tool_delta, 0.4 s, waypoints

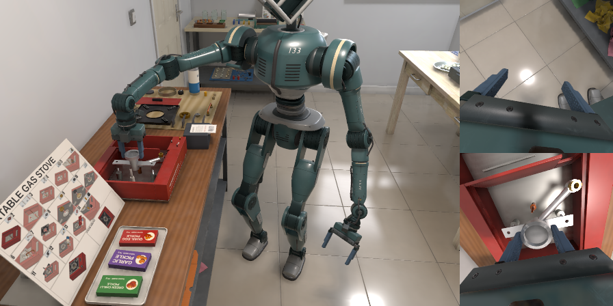R -368 692 1098, -1 100 0, 100 1 -9, 57. L 439 1150 1027, -41 84 -34, -60 2 80, 110. Base. Camera 1618, 0 53 85, 100 1 0

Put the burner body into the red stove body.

R498501524500501498490 B500500500
